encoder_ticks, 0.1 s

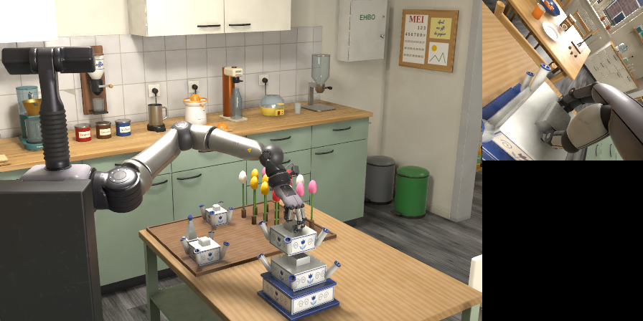R joints 112 26 -95 97 50 -51 36, 79 -626 222, 1 1 -100, -87 -49 -1, 32, tips 13 15 104, 20 60 106, 5 60 106, -9 36 47. Torso joints 824. Base. Camera -1342 -463 833, 96 -1 -28, -2 -100 -1
3326,2342,970,3156,2615,1467,2461,32,13,15,104,20,60,106,5,60,106,-9,36,47,824,0,0,2048

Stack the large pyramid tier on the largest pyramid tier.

3342,2394,967,3130,2619,1493,2440,18,15,41,97,19,46,102,5,47,101,-9,36,47,824,0,0,2048
